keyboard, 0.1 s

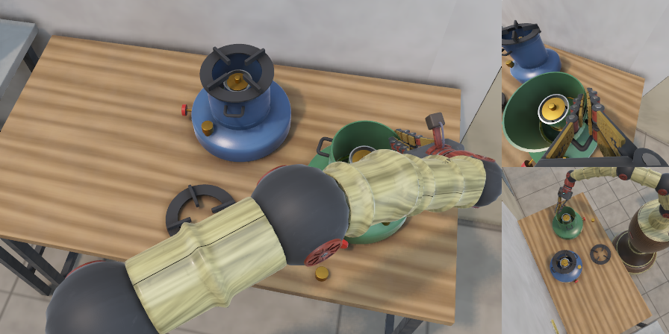R 264 956 611, -22 67 71, 95 -2 31, 4. Camera 1151, -4 86 50, 100 5 0

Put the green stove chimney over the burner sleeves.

> f3 x4
